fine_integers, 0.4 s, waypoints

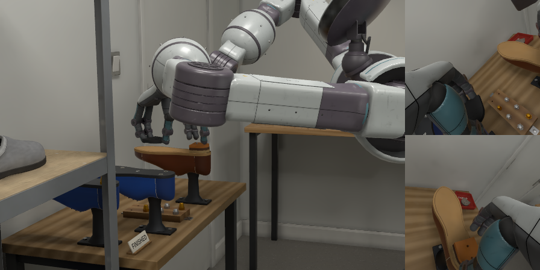R 605 -341 220, 1 0 -100, 52 -86 0, 67, tips 22 14 153, 30 102 154, 6 102 154. L 699 -105 260, 0 0 -100, -83 56 0, 48, tips 21 -23 153, 31 -91 155, 7 -92 154. Base. Camera 411 1650 567, 9 -98 -17, -100 -9 -1
60467,-34121,21989,-30250,-8410,-120,6707,2159,1445,15306,3004,10190,15419,609,10195,15437,69877,-10484,26042,14746,-27685,43,4802,2066,-2330,15324,3066,-9106,15455,696,-9238,15446,0,0,0

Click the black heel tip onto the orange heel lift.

62566,-37404,26773,-30253,-8410,-141,7041,2178,1232,15299,2990,10356,15400,616,10300,15427,69530,-11276,26060,14864,-27618,51,3309,2589,-7723,13232,2895,-5479,14253,630,-7144,14793,3,10,3
